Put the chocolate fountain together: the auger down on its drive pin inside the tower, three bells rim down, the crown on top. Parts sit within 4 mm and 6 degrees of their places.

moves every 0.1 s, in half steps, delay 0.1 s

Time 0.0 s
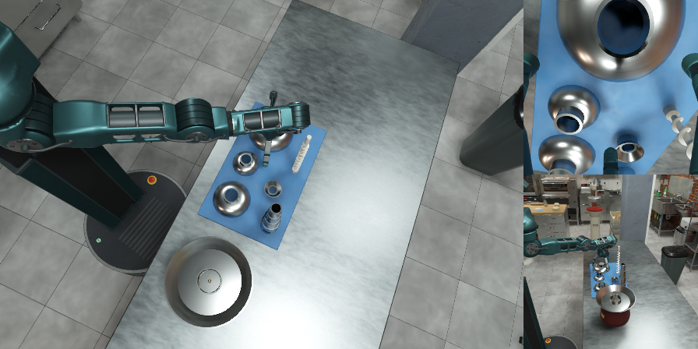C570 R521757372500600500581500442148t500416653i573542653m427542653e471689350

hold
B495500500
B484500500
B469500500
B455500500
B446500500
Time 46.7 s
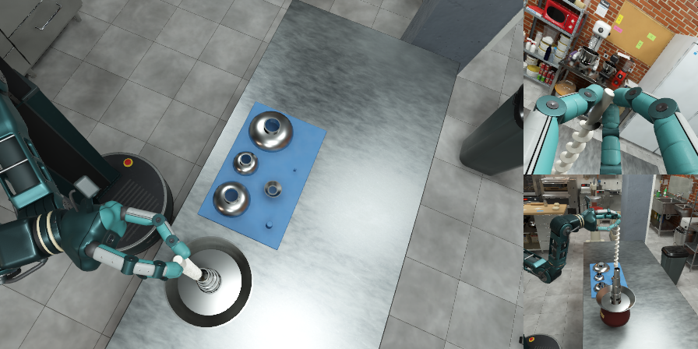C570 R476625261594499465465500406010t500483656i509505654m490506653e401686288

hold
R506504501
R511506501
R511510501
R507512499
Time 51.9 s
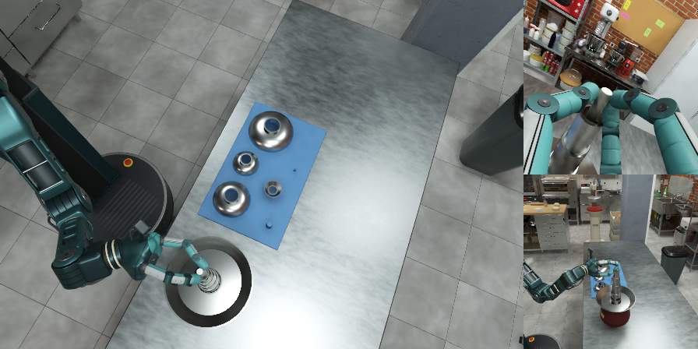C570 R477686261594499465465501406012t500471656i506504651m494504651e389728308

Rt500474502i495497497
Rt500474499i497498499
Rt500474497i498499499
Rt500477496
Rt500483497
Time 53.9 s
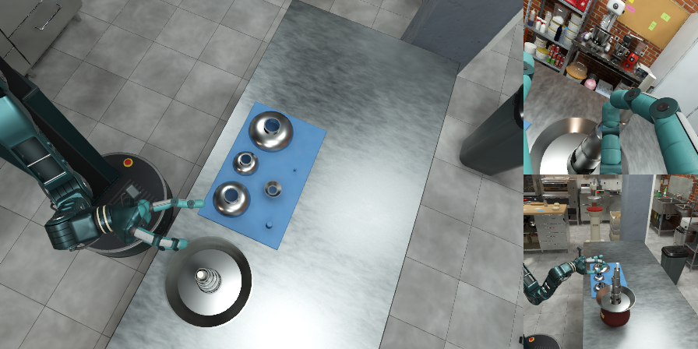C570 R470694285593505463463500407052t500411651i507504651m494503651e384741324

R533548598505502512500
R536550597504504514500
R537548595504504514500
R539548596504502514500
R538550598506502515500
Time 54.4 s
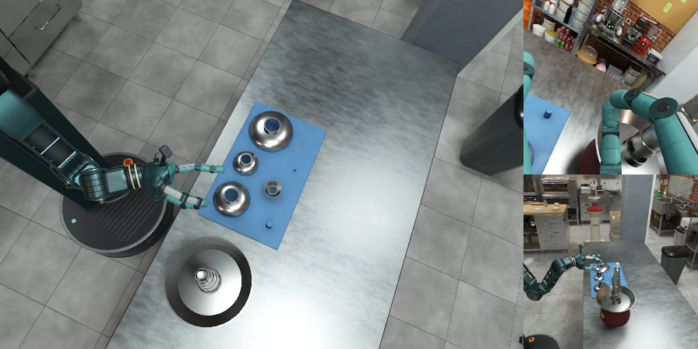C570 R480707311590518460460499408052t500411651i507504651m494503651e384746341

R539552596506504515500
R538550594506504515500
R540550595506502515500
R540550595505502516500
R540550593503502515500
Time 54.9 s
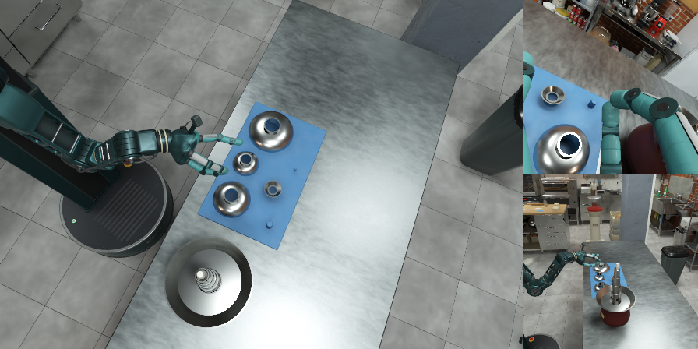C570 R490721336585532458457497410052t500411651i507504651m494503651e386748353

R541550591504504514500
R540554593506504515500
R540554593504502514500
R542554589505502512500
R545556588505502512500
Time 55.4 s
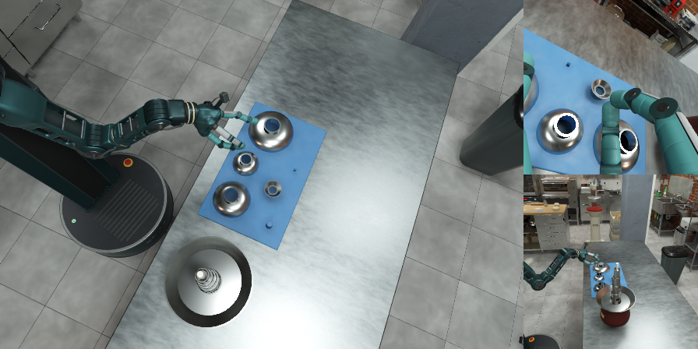C570 R501736361579544457454495411052t500411651i507504651m494503651e392745364

R546558587505502512500
R544560583503502511500
R542560573502500508500
R541556559503500506500
R532544533
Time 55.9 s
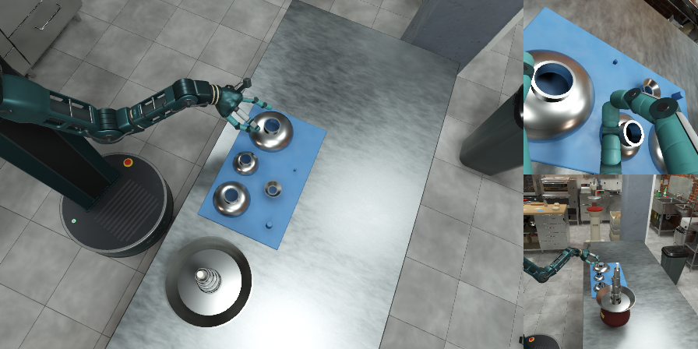C570 R513752381574552456453493412052t500411651i507504651m495503651e401739373

R520530513
R509516500502500501500
hold
hold
hold
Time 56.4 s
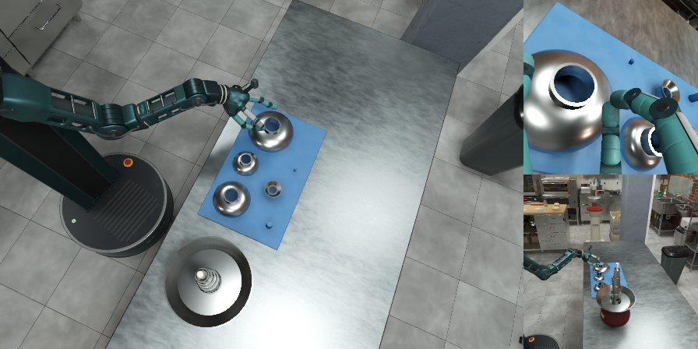C570 R515756383573553457452494412052t500411651i507504651m495503651e403738374

R506512497
R514524492
R517532489
R521532491
R520524497
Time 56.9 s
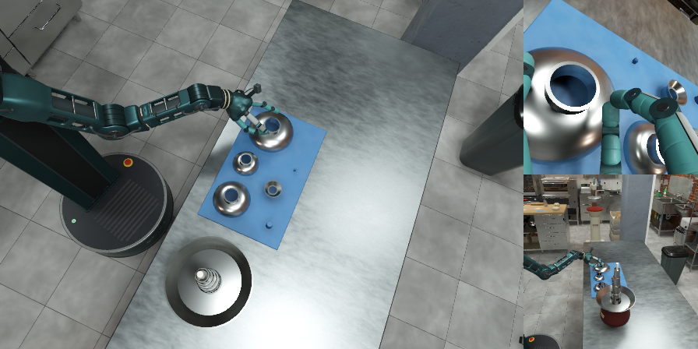C570 R519762381573553457452493412052t500411651i507504651m495503651e405736373

R514514503
R506506506
hold
hold
hold
Rt500509501
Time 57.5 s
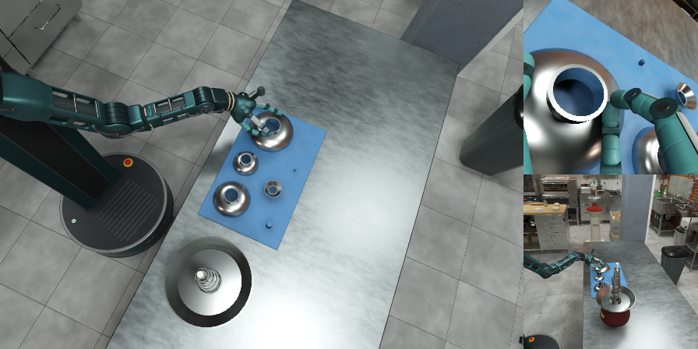C570 R521764382573553457453494412052t500411651i507504651m495503651e407735374

hold
Rt500510501
Rt500512501
Rt500513500
Rt500513500
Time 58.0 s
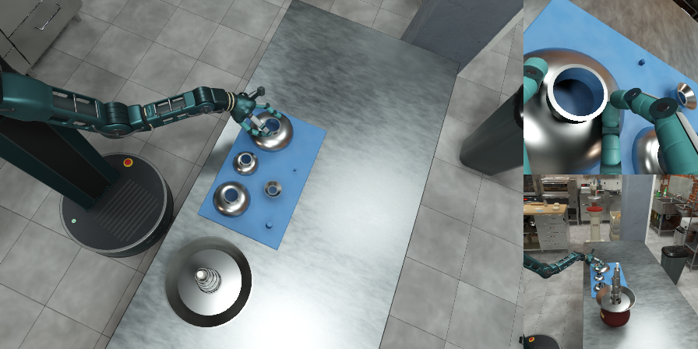C570 R521764382573553457453494412040t500429653i507504651m495503651e407735373

hold
Rt500509499
Rt500510499
hold
Rt500509501m507496496
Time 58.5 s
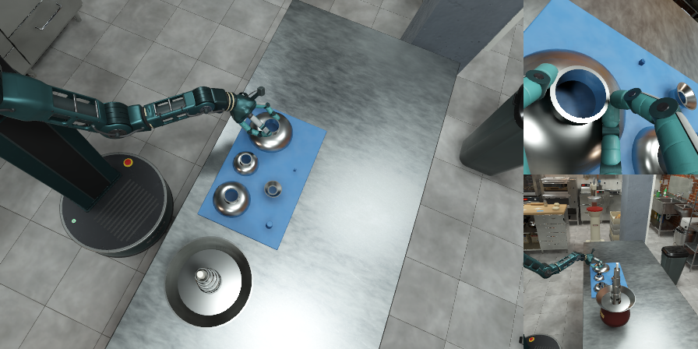C570 R521764382573553456453493412037t500435651i507504651m494503651e407735374

Rt500508502m508496495
R500496500t500508504
R500484500t500507504
R501466498m509495494
R499442490
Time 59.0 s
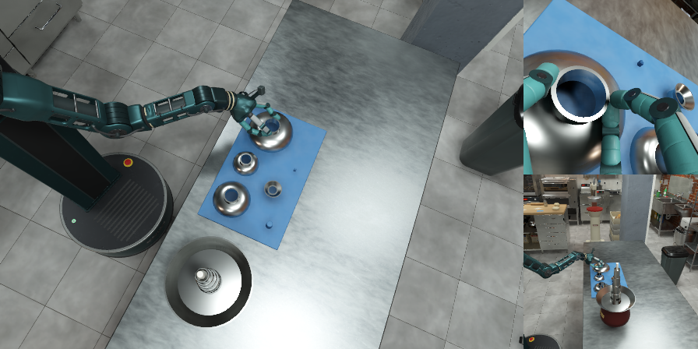C570 R521761382573553457453493412037t500434655i507504651m494504651e407735374

R493420480
R487408466
R482404454
R481404444
R479406438
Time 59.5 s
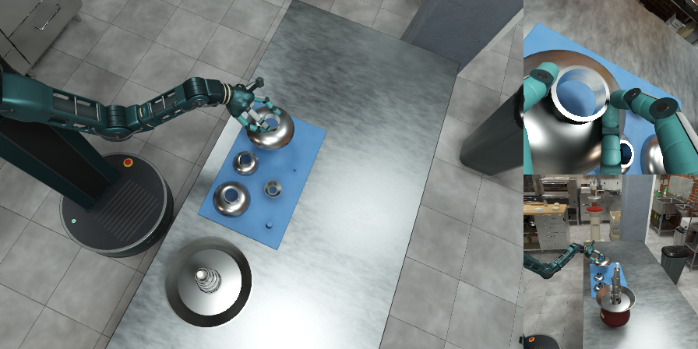C570 R517738372573553457453494412037t500434655i507504651m494504651e408735370

R478408436
R476410435
R476414432
R475416429
R474418427
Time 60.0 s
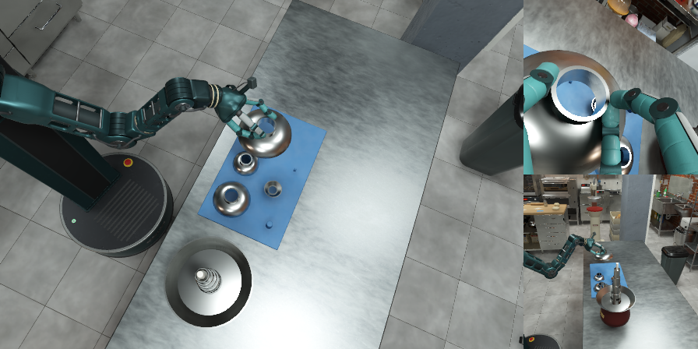C570 R511714354573553457453494412037t500434655i507504651m494504651e415730362

R475418425
R474422422502500501500
R472422421
R471424420
R471428420
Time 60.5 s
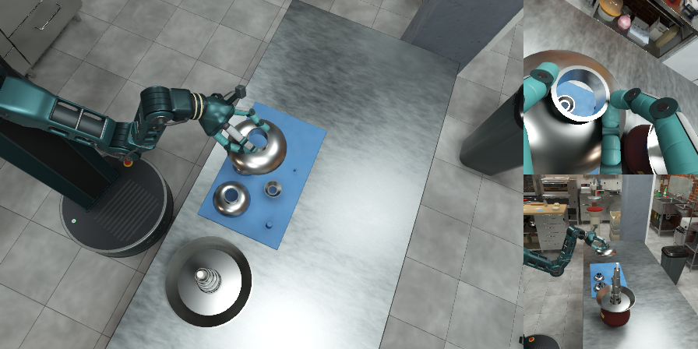C570 R504693333573553458453494412037t500434655i507504651m494504651e423720348

R471430416
R469432415
R470436413
R468438412
R467442409
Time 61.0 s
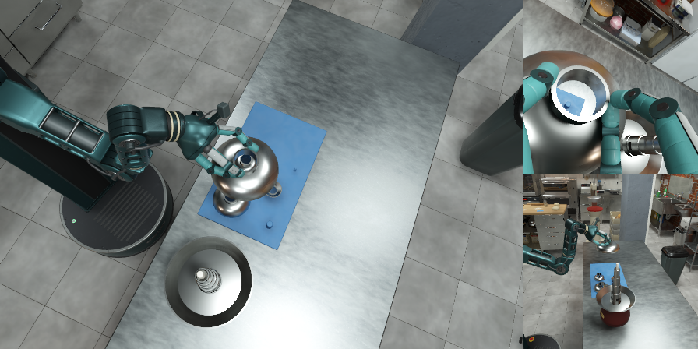C570 R496676310573553457453494412037t500434655i507504651m494504651e426706328

R467446407
R466452404
R464456403
R465464401
R463472398501502498500
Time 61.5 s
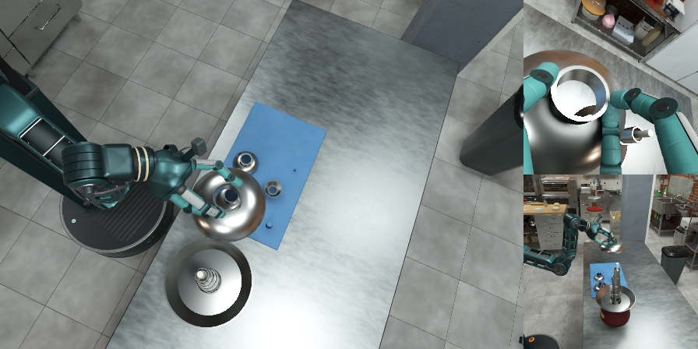C570 R487664285573554457453494412037t500434655i507504651m494504651e419694308

R461482397
R463494398
R467506407
R471516420
R479518443
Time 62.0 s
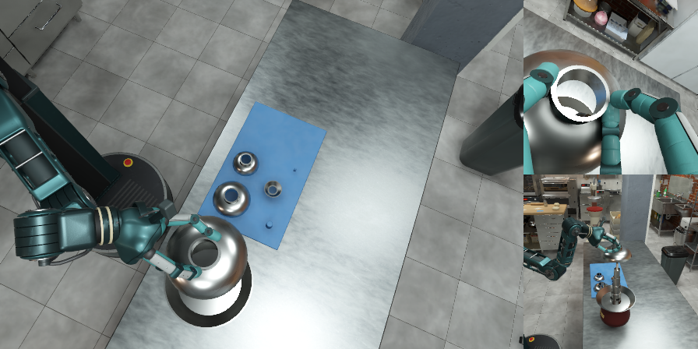C570 R477663259573553457453495412037t500434655i507504651m494504651e407689294

R487514466
R494508485
hold
hold
hold
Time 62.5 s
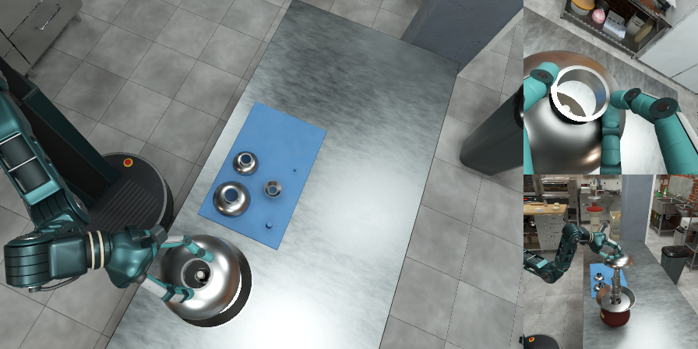C570 R476665254573553457452495412037t500434655i507504651m494504651e404690292

hold
R500512504
R499528506498500499500
R499548506497500496500
R499562506
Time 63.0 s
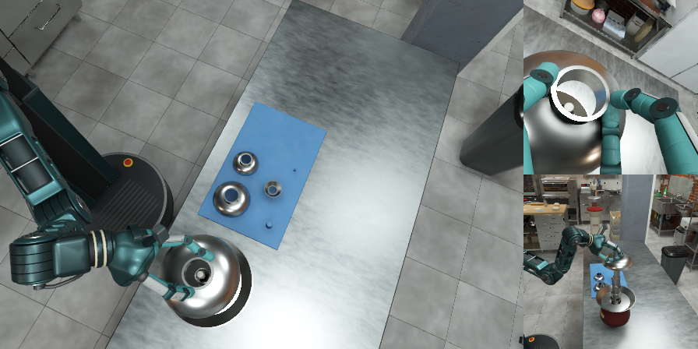C570 R476671255574552457452494412037t500434655i507504651m494504651e404696294

R498572504
R499578502
R500586500
R500590500
R500588500
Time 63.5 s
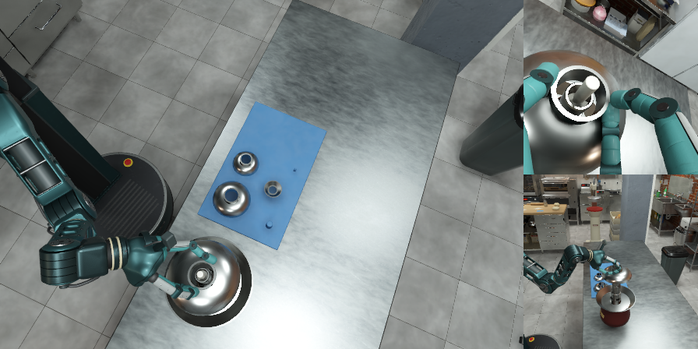C570 R476693255574552456452494412037t500434655i507504651m494504651e399712300

R497578501
R497562501
R500546500
R500532500
R499526502
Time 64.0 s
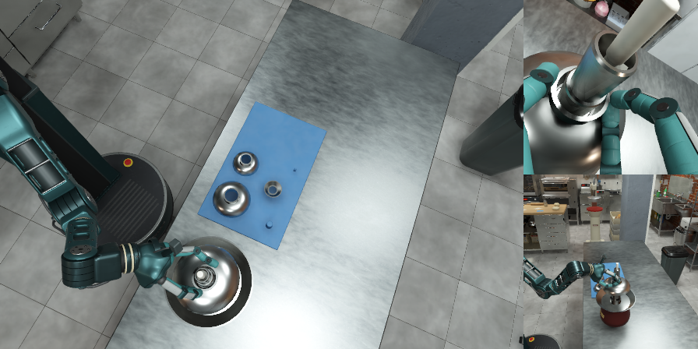C570 R476709255574552456452494412037t500434655i507504651m494504651e395721305

R499524502
R500526500
R500528500
R499534502
R499534502
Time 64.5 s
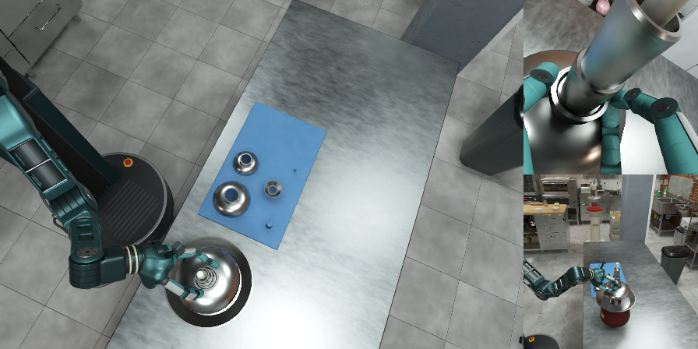C570 R475717255574552457452494412037t500434655i507504651m494504651e393725308

R500530500
R500526500
R498518499
R498508499
R499502502
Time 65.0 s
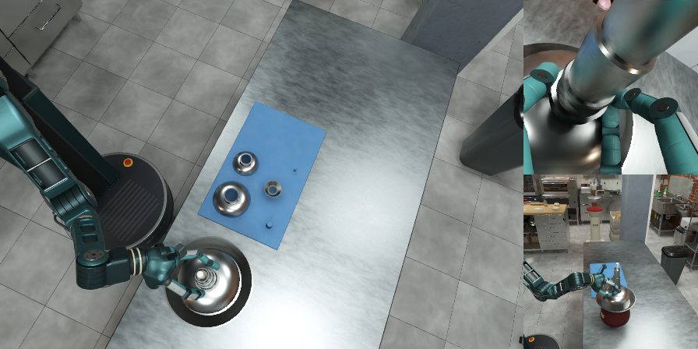C570 R475723255574552456452494412037t500434655i507504651m494504651e392728310

hold
hold
R500500500t500491498m501500500
Rt500489499
Rt500488498
Rt500492499m501500500
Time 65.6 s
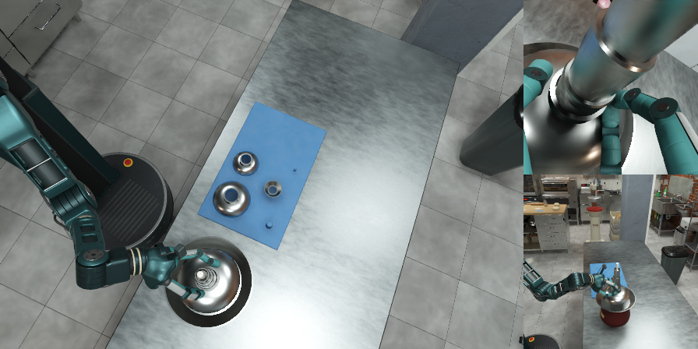C570 R475723255574552457452494412044t500424654i507504651m493504651e392728310

Rt500493499
Rt500495499
Rt500494499
Rt500495499
hold
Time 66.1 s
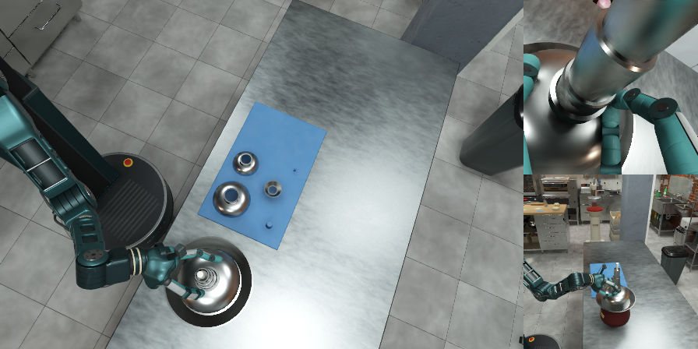C570 R475723255574552457452494412051t500414652i507504651m493504652e392728310

hold
hold
R488496500
R471490503
R451488514
R435488531
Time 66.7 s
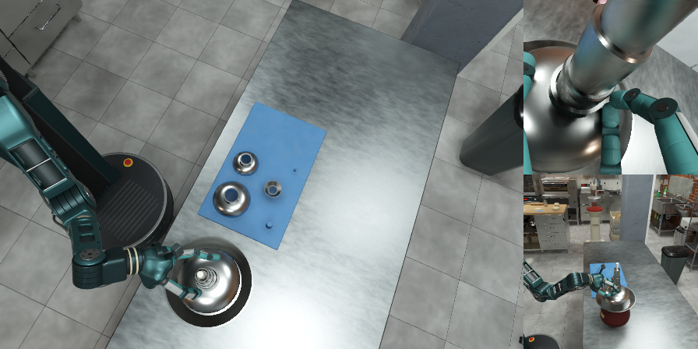C570 R471722256574552457452494412052t500413652i507504651m493504652e389730310

R429494550
R435500565
R456516581499498502500
R480530594
R506542601
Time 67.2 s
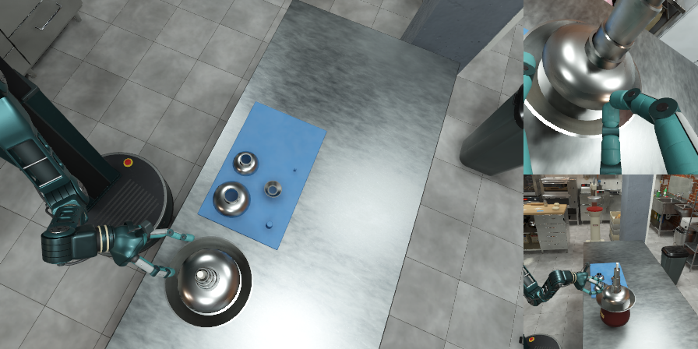C570 R456723272574552457453494412052t500413652i507504651m493504652e380741322

R525548600499500502500
R537554595499498502500
R541554591499498502500
R547554589
R551556587
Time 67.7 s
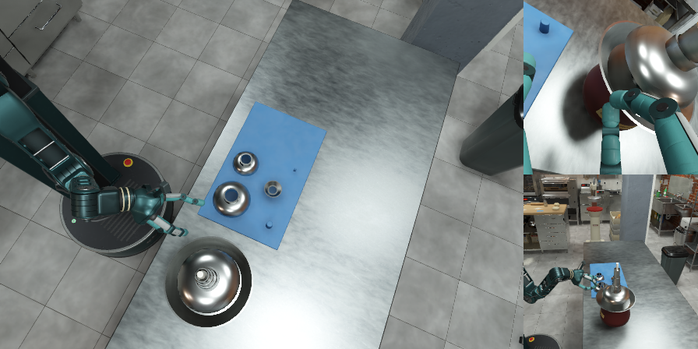C570 R464736298573552456453492412052t500413652i507504651m493504652e377749342

R555558583499498502500
R555558578
R553556570
R548554558
R537542536500498500500
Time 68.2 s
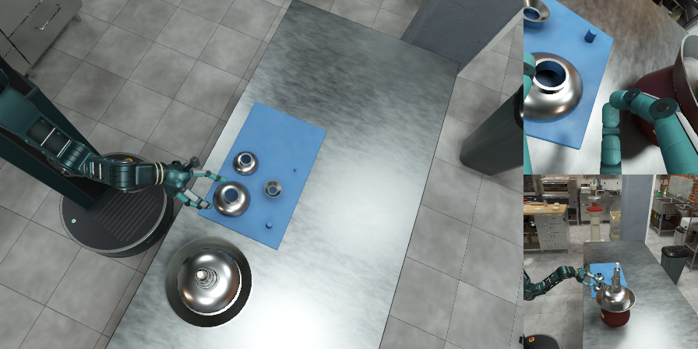C570 R479751319573553456454491412052t500413652i507504651m493504652e375751352

R524528518
R511514504
hold
R500500500
hold
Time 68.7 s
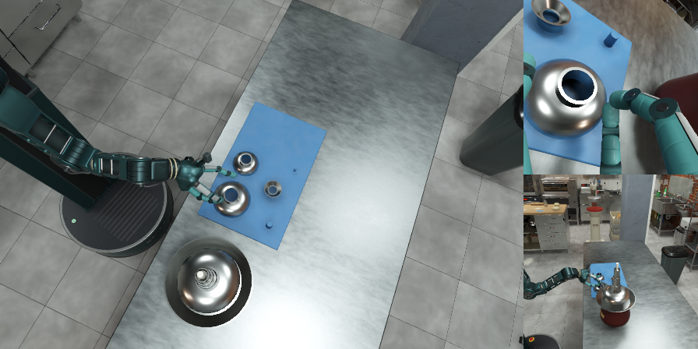C570 R483757322573553457454491411052t500413652i507504651m493504652e376751352

R500502500
R505510496
R511520492
R519528490
R521534491
R520526497
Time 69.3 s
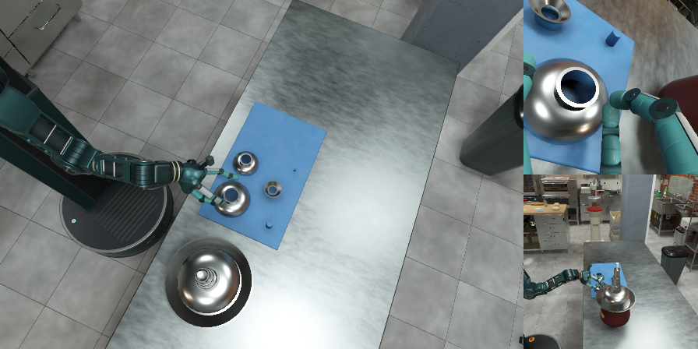C570 R486761321573553457454491411052t500413652i507504651m493504652e377750351

R515514506
R508504507
hold
R500500500
hold
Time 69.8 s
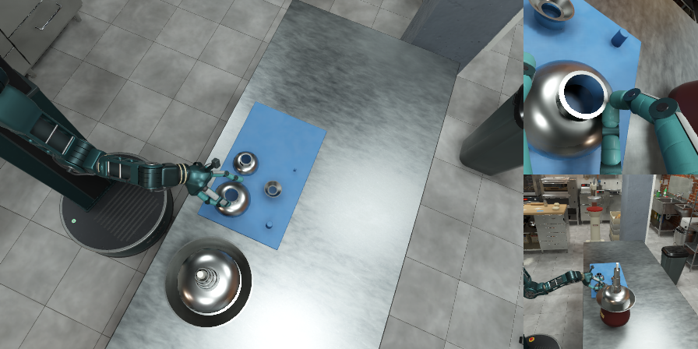C570 R489764321573553457455491411052t500413652i507504651m493504652e378750351

Rt500508501
Rt500513503
Rt500513503
Rt500514502
Rt500512500
Rt500510500
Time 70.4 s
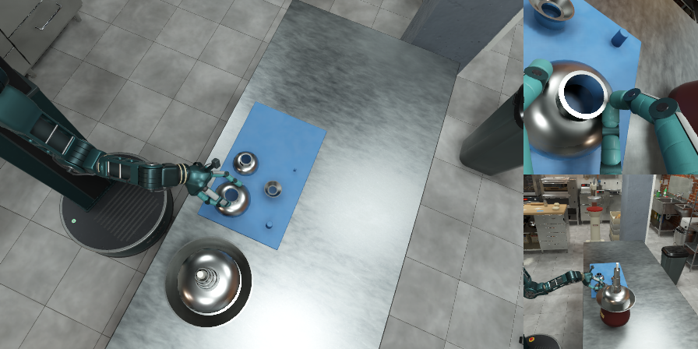C570 R489764321573553457455491411039t500432655i507504651m493504652e378750351

Rt500510499
Rt500511498
hold
Rt500508498
Rt500510497
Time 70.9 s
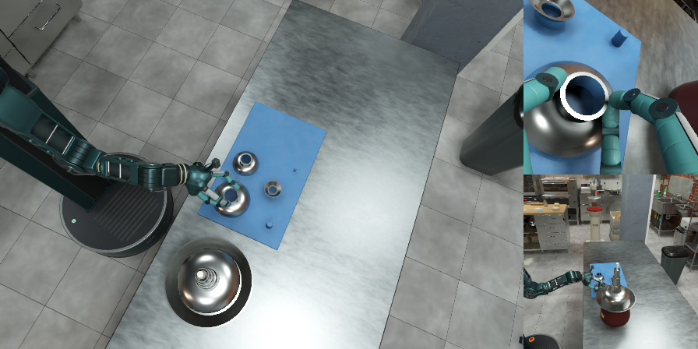C570 R489764321573553457455491411032t500443653i506504651m492504652e378750351

Rt500513497
Rt500514497
Rt500516498
Rt500518500
Rt500518501
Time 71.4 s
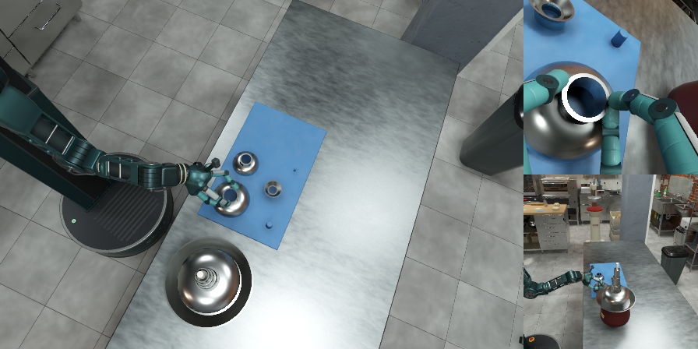C570 R489764321573553457455491411030t500446651i505503650m491505653e378750351

R500502500502502501500t500516502m503498498
Rt500518501
Rt500519500
hold
hold
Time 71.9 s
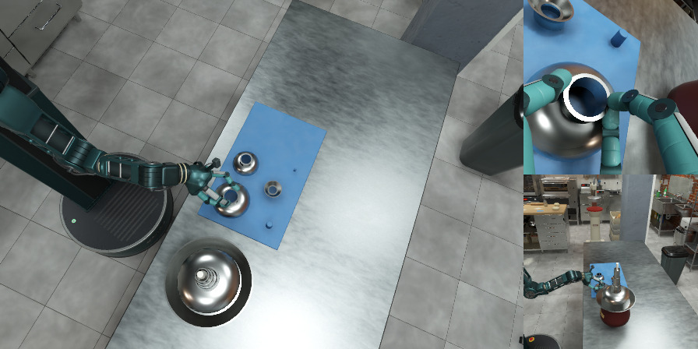C570 R489764321573553456454491412030t500447655i504503650m489506653e379750351

hold
R498504499
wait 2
R498488499
R498470499
R500444496500500500500
R500422491
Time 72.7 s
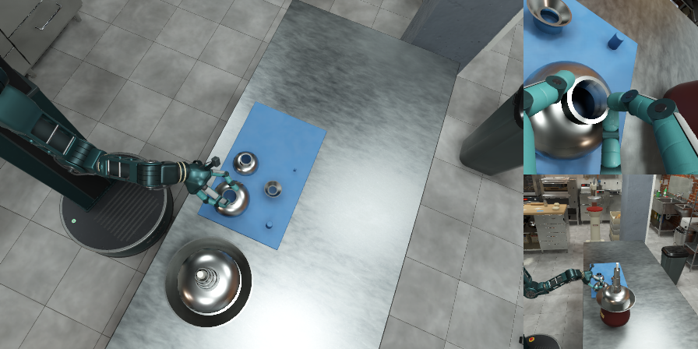C570 R488758321573553457454491412031t500451655i504502650m484509655e380749351

R499402486
R496394482
R496390475
R496394470
R495394468
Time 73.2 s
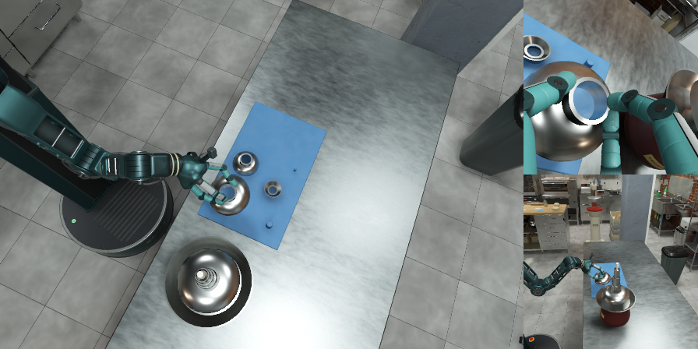C570 R488731316573553457454491412031t500452655i504502650m483510655e393743344

R494394465
R493396462
R493398459501500498500
R490398456
R490400451
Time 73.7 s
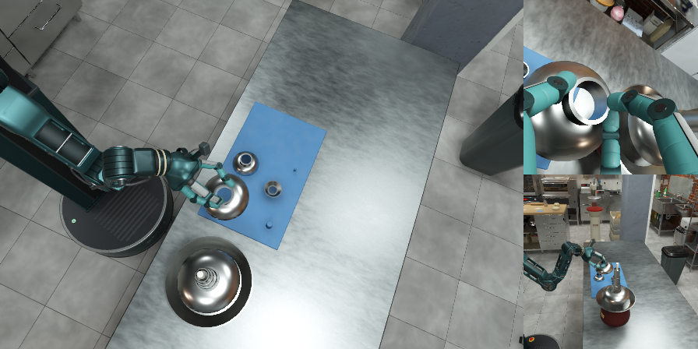C570 R486703305573553457454491412031t500452655i504502650m483510655e408729330

R490402447
R489404444
R488408439
R486414433502502501500
R486420426
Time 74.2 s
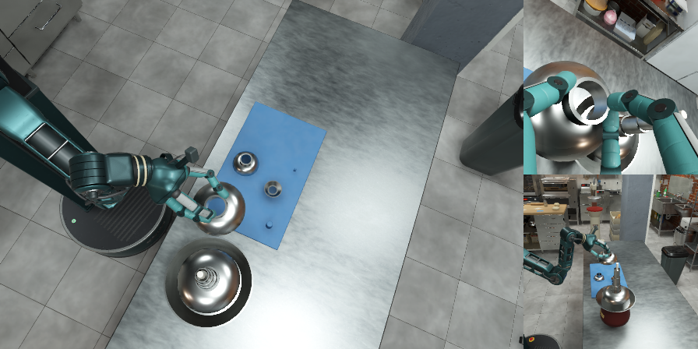C570 R483678289573554457454492412031t500452655i504502650m483510655e415708312

R483428418501500498500
R481444410
R479458404
R482478408
R483496418
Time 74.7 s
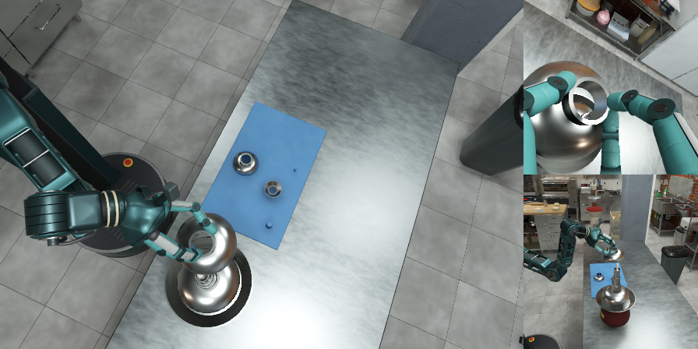C570 R478665265573554457454493412031t500452655i504502650m483510655e409692296

R488506439
R493508462
R497504485
R497502496
hold
